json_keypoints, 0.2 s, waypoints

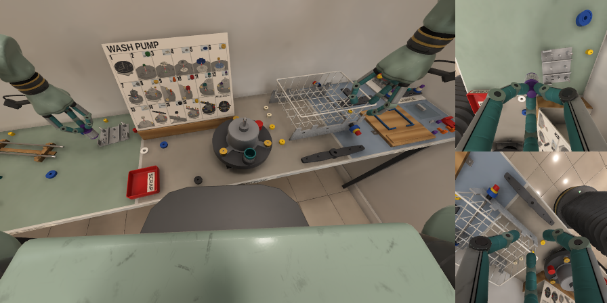R 440 -431 250, 0 0 -100, -44 90 1, 45, tips 0 -31 146, 27 15 147, -26 15 146. L 467 486 159, 0 1 -100, 74 67 1, 10, tips 0 14 146, 10 -6 146, -12 -7 146. Base. Camera 94 -2 556, 53 -2 -85, -4 -100 0
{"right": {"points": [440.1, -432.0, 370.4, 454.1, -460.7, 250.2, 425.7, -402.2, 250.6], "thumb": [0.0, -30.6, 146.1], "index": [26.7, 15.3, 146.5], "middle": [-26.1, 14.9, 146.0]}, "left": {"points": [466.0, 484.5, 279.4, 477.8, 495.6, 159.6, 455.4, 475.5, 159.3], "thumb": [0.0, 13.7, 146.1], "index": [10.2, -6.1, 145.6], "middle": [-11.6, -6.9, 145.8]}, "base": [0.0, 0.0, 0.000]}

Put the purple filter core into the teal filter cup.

{"right": {"points": [440.7, -432.2, 370.3, 454.1, -460.5, 250.1, 425.8, -402.9, 250.5], "thumb": [0.0, -30.7, 146.1], "index": [26.2, 15.6, 146.6], "middle": [-26.1, 15.1, 146.0]}, "left": {"points": [453.5, 412.1, 286.5, 462.0, 416.2, 166.5, 443.8, 408.0, 166.6], "thumb": [0.0, 1.8, 140.1], "index": [-3.8, 1.9, 137.1], "middle": [3.1, 1.2, 136.9]}, "base": [0.0, 0.5, 0.000]}
